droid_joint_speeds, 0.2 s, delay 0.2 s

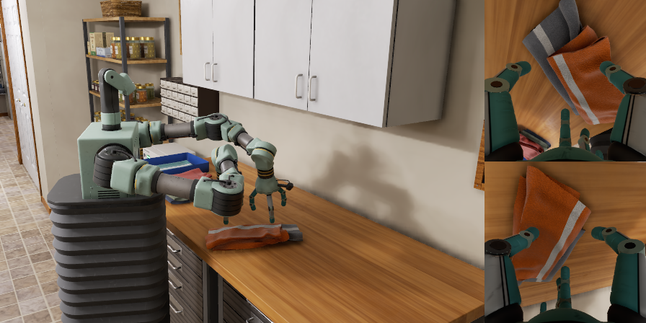R joints 79 25 -79 118 -131 104 154, 420 -14 112, 4 24 -97, 10 96 25, 91, tips 0 -53 147, 47 27 146, -47 27 146. L joints 98 -1 -107 66 -118 99 -58, 585 -17 113, 15 16 -98, -7 -98 -17, 116, tips 0 66 147, 57 -33 147, -57 -33 147. Torso joints 480. Base. Camera 243 -1589 765, 14 95 -28, 99 -15 1

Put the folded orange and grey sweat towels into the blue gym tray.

[0.23, -0.48, -0.23, -0.58, 0.08, 0.24, -0.19, 0.36, 0.000, 0.000, 0.000, 0.000, 0.000, 0.000, 0.000, 0.000, 0.000, -0.08, 0.32, 0.17, 0.04, 0.18, -0.15, -0.24, 0.18, 0.000, 0.000, 0.000, 0.000, 0.000, 0.000, 0.000, 0.000, 0.000, 0.000, 0.000, 0.000, 0.00]
